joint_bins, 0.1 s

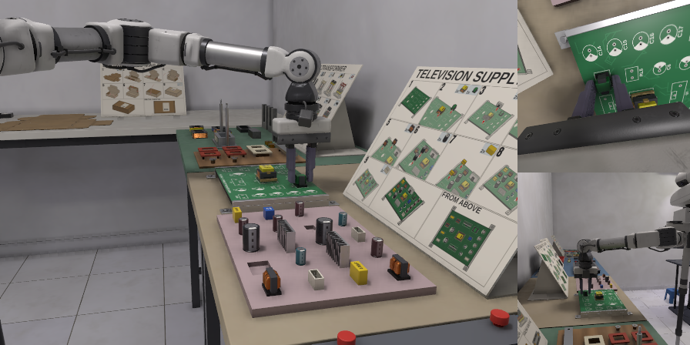R joints -69 94 98 86 86 82 61, 756 253 43, 0 0 -100, -98 -21 0, 28. Torso joints 613. Base. Camera 659 -623 279, 1 97 -25, 100 -1 0

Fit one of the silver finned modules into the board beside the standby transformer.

128 130 127 128 127 129 128 64 128 128 128 128
